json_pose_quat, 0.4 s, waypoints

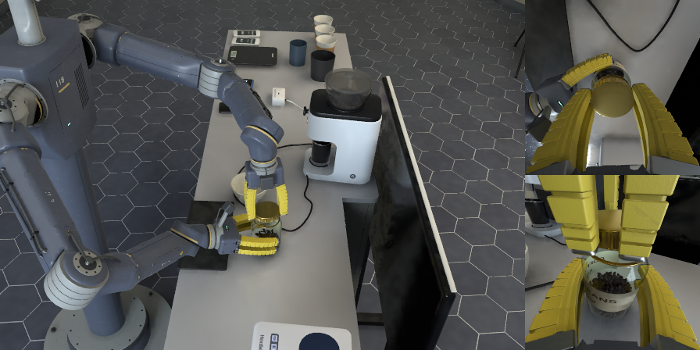R 678 -153 56, 88 44 -19, 45 -89 0, 78. L 668 -154 136, 8 -5 -100, 95 31 6, 63. Camera 803 -1148 1090, -11 76 -64, 99 16 2
{"right": {"position": [0.678, -0.153, 0.056], "rotation": [0.147, -0.752, -0.179, -0.617], "gripper": 0.078}, "left": {"position": [0.668, -0.154, 0.136], "rotation": [0.044, 0.585, 0.810, 0.003], "gripper": 0.063}}

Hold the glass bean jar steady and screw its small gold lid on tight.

{"right": {"position": [0.678, -0.152, 0.056], "gripper": 0.069}, "left": {"position": [0.671, -0.157, 0.133], "rotation": [0.021, 0.586, 0.810, 0.000], "gripper": 0.053}}
